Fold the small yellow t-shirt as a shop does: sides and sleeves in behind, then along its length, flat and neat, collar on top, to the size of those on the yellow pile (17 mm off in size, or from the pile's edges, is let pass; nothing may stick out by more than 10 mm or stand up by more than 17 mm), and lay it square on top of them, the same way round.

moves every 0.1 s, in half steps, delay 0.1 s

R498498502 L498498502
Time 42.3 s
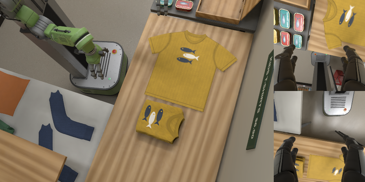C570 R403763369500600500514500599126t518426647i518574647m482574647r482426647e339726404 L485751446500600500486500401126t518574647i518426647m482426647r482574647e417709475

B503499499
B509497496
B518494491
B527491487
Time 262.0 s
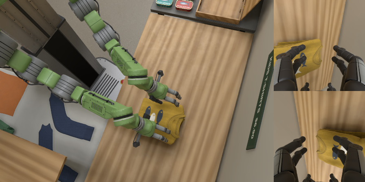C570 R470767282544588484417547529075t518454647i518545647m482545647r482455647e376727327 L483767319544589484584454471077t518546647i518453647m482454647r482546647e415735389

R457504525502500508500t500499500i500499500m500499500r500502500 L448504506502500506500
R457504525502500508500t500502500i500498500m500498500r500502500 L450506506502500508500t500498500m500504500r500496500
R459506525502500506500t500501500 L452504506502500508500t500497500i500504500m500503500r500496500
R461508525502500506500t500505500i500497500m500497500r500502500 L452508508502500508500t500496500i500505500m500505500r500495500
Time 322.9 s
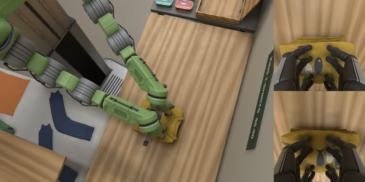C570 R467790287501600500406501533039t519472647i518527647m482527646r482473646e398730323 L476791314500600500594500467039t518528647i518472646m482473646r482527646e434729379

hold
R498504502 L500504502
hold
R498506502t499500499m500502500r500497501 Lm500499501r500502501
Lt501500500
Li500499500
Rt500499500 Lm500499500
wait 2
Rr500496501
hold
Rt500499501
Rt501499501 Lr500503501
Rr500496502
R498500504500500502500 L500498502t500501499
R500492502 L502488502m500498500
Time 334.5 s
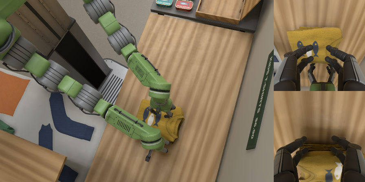C570 R469793272499600500406499533066t519459647i518541647m482541647r482458647e404723313 L480770309497600492594500467036t518526647i518474647m482474647r482526647e438722377

R501496516 L521470521510500496500t500506500i500494500m500493500r500507500
R500496514 L519474519508500498500t500501500i500499500m500498500r500502500
R502494512 L515478516508500498500t500506500i500494500m500494500r500506500
R502494512 L508482512506500498500t500501500i500498500m500499500r500501500
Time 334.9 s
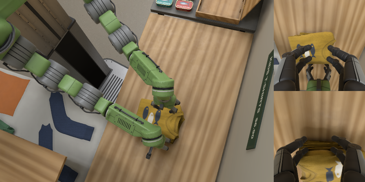C570 R470793274499600500406499533066t519459647i518541647m482541647r482458647e404724315 L484765313499600497594500467044t518530647i518470647m482470647r482530647e440718376

R500496510 L504488508t500506500i500493500m500494500r500506500
R498498508 L502494506t500501500i500498500m500499500r500501500
L500496504t500506500i500494500m500493500r500507500
Lt500508500i500493500m500492500r500508500
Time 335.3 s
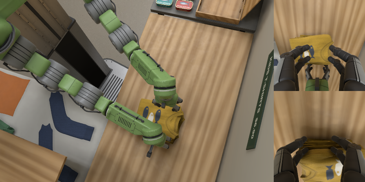C570 R470792276499600500406499533066t519459647i518541647m482541647r482458647e404724315 L485764314499600500594500467053t518534647i518465647m482466647r482534647e441717376

Lt500507500i500493500
hold
hold
hold
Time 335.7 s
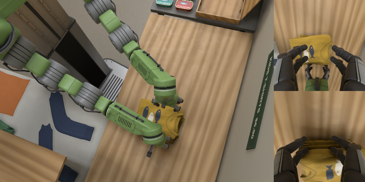C570 R470792276499600500406499533066t519459647i518541647m482541647r482458647e404724315 L485763314499600500594500467067t518542647i518458647m482458647r482542647e441717376

hold
R492498486 Lt500503500i500497500m500497500r500503500
R487496470
R485492466 Lt500505500i500495500m500495500r500505500
R487484470t500499500i500501500m500501500r500499500 Lt500502500i500497500m500497500r500502500
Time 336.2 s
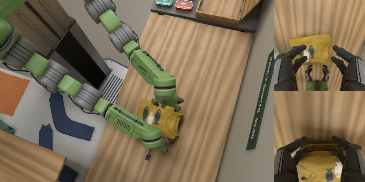C570 R468792271499600500406499533066t519459647i518541647m482541647r482458647e404723313 L485763314499600499594500467073t518545647i518455647m482455647r482545647e441717376

R491468482 Lt500505500i500494500m500494500r500506500
R498450498t500497500i500503500m500503500r500498500 Lt500503500i500497500m500497500r500503500
R503438516t500497500i500503500m500504500r500497500 Lt500506500i500494500m500494500r500506500
R509434532m500503500 Lt500502500i500498500m500498500r500502500
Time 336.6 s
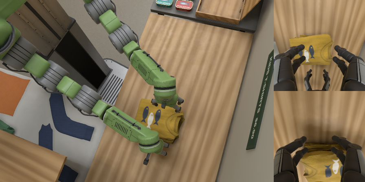C570 R468783269499600500406499533071t519456647i518543647m482543647r482457647e403721312 L485763314499600500594500467083t518550647i518451647m482450647r482549647e441717376

R517434539t500496500i500504500m500504500r500496500 Lt500506500i500494500m500494500r500506500
R521438543t500497500i500503500
R519448541t500495500i500505500m500505500r500495500
R513458538t500498500i500503500m500503500r500497500
